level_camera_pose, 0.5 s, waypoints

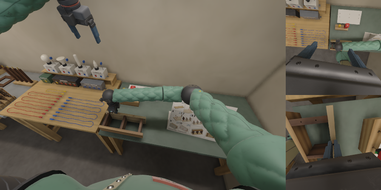R -211 723 481, 2 100 9, 5 -9 99, 6. L -255 188 532, 2 97 26, 94 7 -32, 100. Base. Camera 861, 0 74 67, 100 0 0
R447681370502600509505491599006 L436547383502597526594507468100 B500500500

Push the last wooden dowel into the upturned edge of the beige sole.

R447683370502600509505491599021
